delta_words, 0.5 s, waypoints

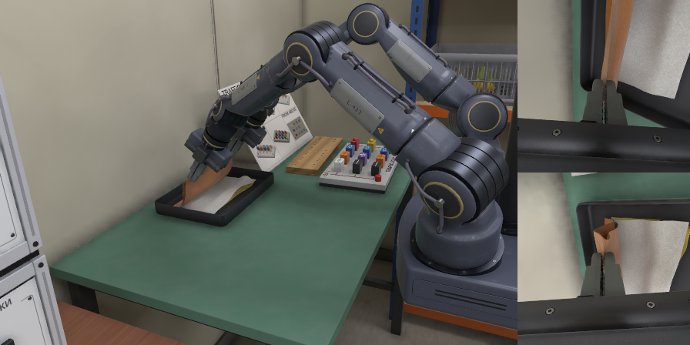R -103 447 1305, -52 82 25, 73 57 -37, 2. L -191 448 1132, -51 82 25, 74 57 -36, 2. Base. Camera 550, -2 37 93, 100 4 0

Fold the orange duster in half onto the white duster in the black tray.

R right 29 down 28 near 14 tipaway 0 open 1 L right 29 down 28 near 15 tipaway 0 open 1 B500500500
